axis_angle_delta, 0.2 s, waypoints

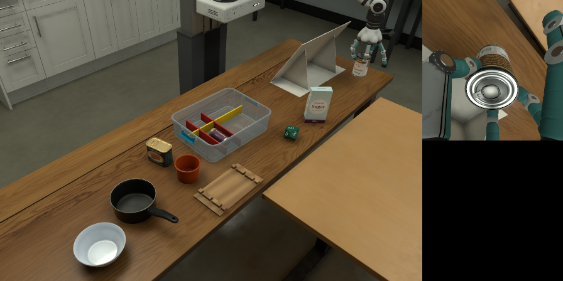R 750 244 186, 0 1 -100, -14 -99 -1, 57, tips 0 -36 146, 92 -30 144, 21 30 147, -22 30 146, -90 -29 145. Base. Camera 1351 -1436 1011, -53 56 -64, 72 70 1

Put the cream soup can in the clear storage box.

position: -0.2 -0.3 5.2; rotation: -0.01 0.02 1.00 5.3; gripper: 4.2; thumb: 0.0 2.3 -1.1; index: -0.2 0.1 0.1; middle: -1.3 -1.8 -0.9; ring: 1.1 -1.6 -0.8; little: 0.0 0.0 0.0
base: 0.0 0.0 0.0
